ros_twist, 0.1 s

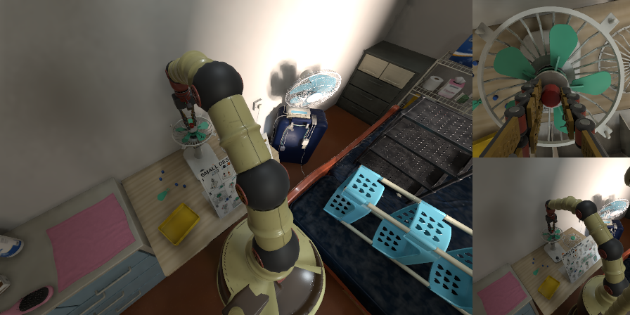R 715 -116 300, 0 0 -100, -17 -99 0, 24. Base. Camera 37 144 966, 44 -37 -82, -64 -77 0

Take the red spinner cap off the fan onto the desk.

twist: {linear: {x: -0.001, y: -0.001, z: 0.026}, angular: {x: 0.00, y: 0.00, z: 0.00}}
gripper: {position: 0.013}
cmd_vel: {linear: {x: 0.000, y: 0.000}, angular: {z: 0.00}}
